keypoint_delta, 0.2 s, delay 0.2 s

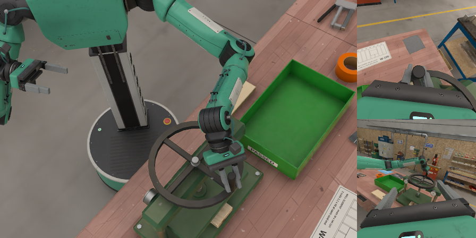R -469 1018 802, 96 7 -25, -21 -37 -91, 110. L 61 1163 493, 22 74 -64, -94 0 -33, 23. Camera 1530, -7 84 53, 100 8 0

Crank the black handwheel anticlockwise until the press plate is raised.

R498500499501500499501500500 L532499598503501502495501499
